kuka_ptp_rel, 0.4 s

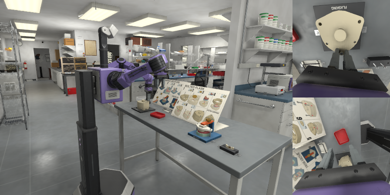R joints 135 56 63 115 80 111 107, 431 -220 262, 0 0 -100, -100 -1 0, 50. L joints 115 17 56 94 -44 -76 73, 490 40 95, 0 0 -100, 23 97 0, 17. Torso joints 775. Base. Camera -401 -1299 471, 53 82 -22, 84 -54 1

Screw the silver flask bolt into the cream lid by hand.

R: PTP_REL {A1 -0.06, A2 0.02, A3 -0.01, A4 0.06, A5 -0.02, A6 -0.08, A7 0.07}
L: PTP_REL {A1 7.33, A2 -5.99, A3 -9.35, A4 0.26, A5 8.59, A6 9.10, A7 40.84}
